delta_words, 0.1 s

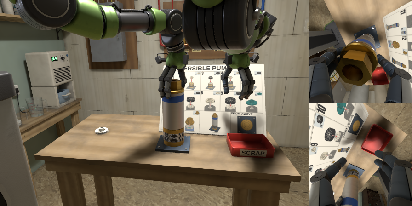R 278 189 718, 0 100 0, 38 0 -93, 67, tips 0 -43 145, 12 41 147, -12 41 147. L 59 180 706, -13 98 -16, 61 21 76, 73, tips 0 45 146, 12 -45 147, -12 -45 147. Base. Camera 1177, -1 29 96, 100 4 0

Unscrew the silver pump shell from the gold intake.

R right 0 open 1t500499500i500500500m500500500 L left 1 near 1 ccw 17 close 14t500493500i500505500m500505500 B500500500
